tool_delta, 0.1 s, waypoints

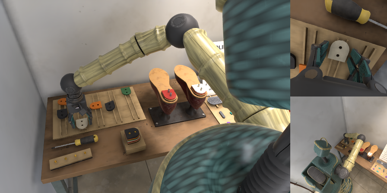R -280 787 677, 1 100 0, -95 1 -30, 67. Base. Camera 822, 2 67 74, 100 -3 0

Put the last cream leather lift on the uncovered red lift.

R500500500500500501482 B500500500
